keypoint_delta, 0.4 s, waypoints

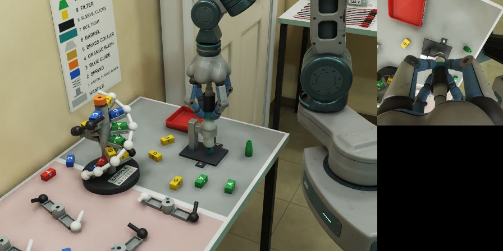R 37 580 1036, 0 100 0, 54 0 -84, 32, tips 0 -25 157, 25 0 157, 0 26 157, -26 0 157. Base. Camera 727, -2 52 86, 100 3 0

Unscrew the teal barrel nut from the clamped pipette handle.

R500499500494500470506500530t500518492i473498486m500474486r527498486 B500500500
